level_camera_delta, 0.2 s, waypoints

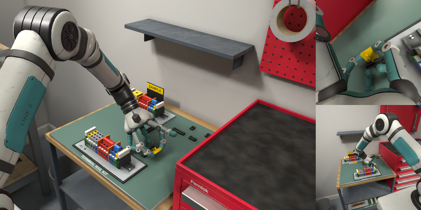R 6 611 750, 52 72 -46, -54 69 48, 104, tips 0 -126 122, 24 -7 148, 16 22 108, -16 22 108, -24 -7 148. Base. Camera 650, 1 50 86, 100 -3 0

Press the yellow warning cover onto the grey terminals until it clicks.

R500500500500500500501i495500498m500500500r500500500l505500498 B500500500
